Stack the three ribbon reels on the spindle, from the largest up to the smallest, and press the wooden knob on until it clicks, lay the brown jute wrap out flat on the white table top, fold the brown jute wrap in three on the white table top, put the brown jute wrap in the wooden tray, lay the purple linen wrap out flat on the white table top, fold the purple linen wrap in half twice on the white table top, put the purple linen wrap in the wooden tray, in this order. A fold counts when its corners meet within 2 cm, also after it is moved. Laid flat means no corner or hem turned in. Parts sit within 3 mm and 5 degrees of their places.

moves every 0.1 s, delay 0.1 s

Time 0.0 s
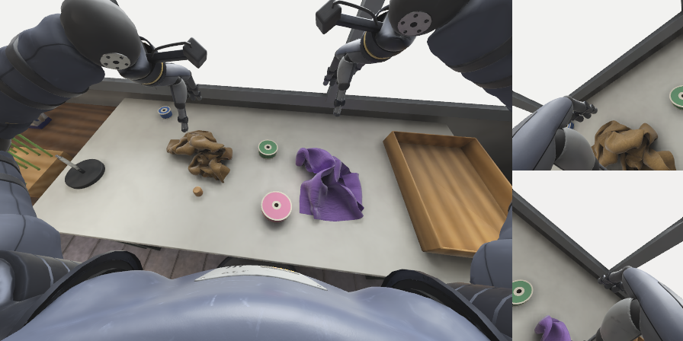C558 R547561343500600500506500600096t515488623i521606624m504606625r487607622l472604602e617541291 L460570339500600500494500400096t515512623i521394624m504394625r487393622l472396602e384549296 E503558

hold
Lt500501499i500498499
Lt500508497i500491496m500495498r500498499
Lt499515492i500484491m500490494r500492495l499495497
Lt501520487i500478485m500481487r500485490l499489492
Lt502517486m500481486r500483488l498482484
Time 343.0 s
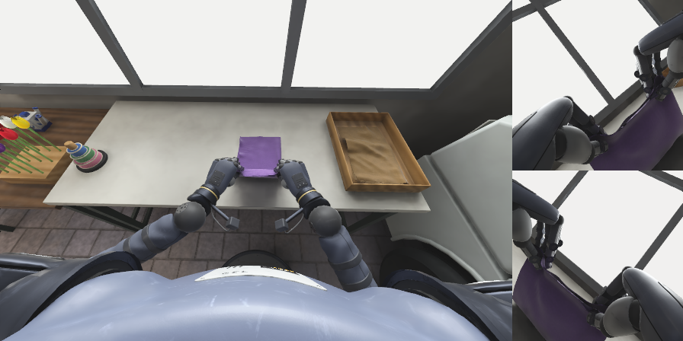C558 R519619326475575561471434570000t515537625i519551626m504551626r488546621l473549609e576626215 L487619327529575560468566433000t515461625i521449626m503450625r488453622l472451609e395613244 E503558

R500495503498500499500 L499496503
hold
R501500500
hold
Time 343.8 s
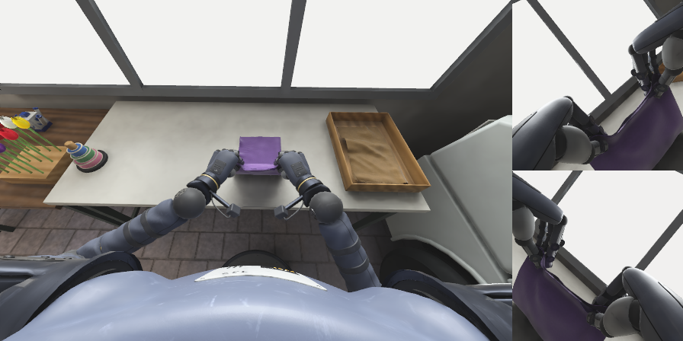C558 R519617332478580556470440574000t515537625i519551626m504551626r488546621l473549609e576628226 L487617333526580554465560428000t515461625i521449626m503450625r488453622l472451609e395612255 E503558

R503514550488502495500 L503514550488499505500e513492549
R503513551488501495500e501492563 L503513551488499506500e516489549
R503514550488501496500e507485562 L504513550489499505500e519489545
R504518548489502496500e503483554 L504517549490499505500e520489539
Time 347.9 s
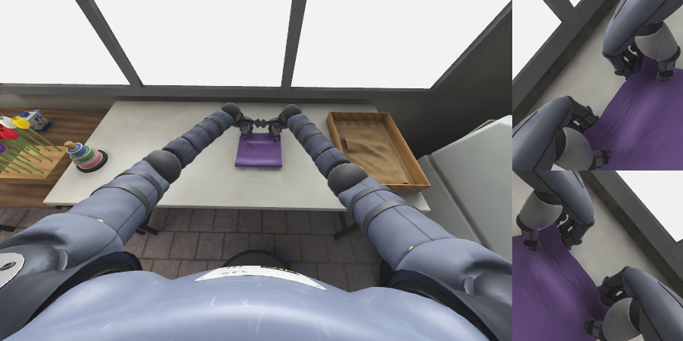C558 R523654394503600492470508595022t515528624i521566626m504566625r487566621l472568609e559595302 L490653396497600493462492408022t515471624i521435625m504434625r488435622l472432609e439592310 E503558

R500497500506500502500 L500497500505499498500
R501495500511500504500 L499495499511499496500
R501493499515499505500 L499494498515499494500
R500493500517499506500 L499493499517500493500
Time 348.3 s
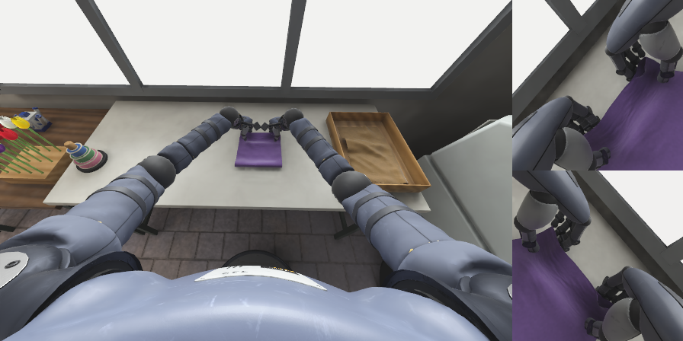C558 R523652395499600504469496595022t515528624i521566626m504566625r487566621l472568609e563599298 L490652396501600503463504407022t515471624i521435625m504434625r488435622l472432609e435595308 E503558

R500496503517500506500 L500495502517500493500
R501498506517500505500 L500497505516500493500
R501500508514500505500 L501500507514500494500
R501503508511500504500 L500503508511500496500
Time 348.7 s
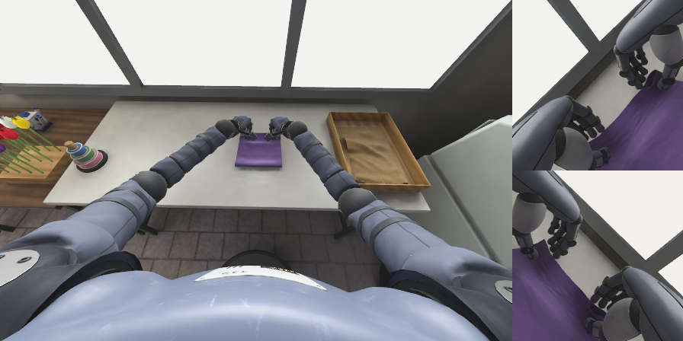C558 R523650397491595529470470590022t515528624i521566626m504566625r487566621l472568609e569607290 L490650398511595528465530411022t515471624i521435625m504434625r488435622l472432609e428602301 E503558

R500506506506500502500 L500507507506500498500
R500507503 L499507504
R500500502 L500499502
R500489500 L500489500
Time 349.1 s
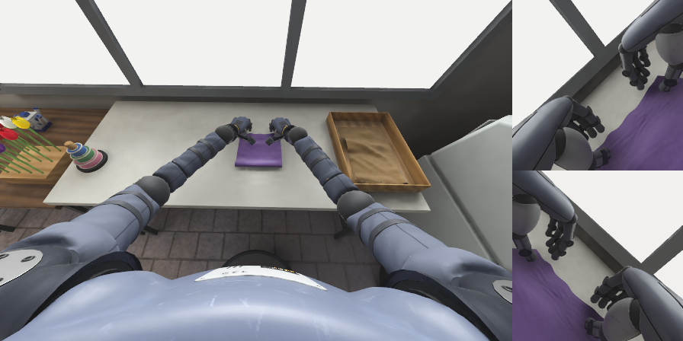C558 R523652400488593536471462588022t515528624i521566626m504566625r487566621l472568609e568609289 L490652401514593535466538414022t515471624i521435625m504434625r488435622l472432609e429605298 E503558

R503474497 L497474497
R507464491500499500500 L492464492500501499500
R519470478501496500500 L480469479501504499500e459492491
R530481466501494501500 L469481467501506500500
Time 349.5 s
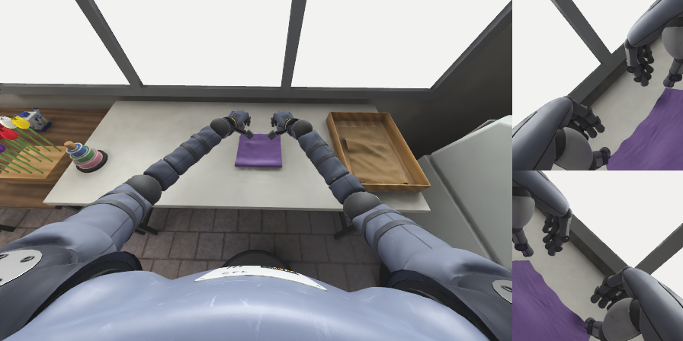C558 R525640397488592536470462587022t515528624i521566626m504566625r487566621l472568609e572609288 L488640398515592535465539415022t515471624i521435625m504434625r488435622l472432609e424603298 E503558

R535487459501493501500 L463488461501507499500
R534488460501493501500e553496469 L464488462501507499500
R528491467501494501500 L470490469501506499500
R520493476501496501500 L478493478500504499500
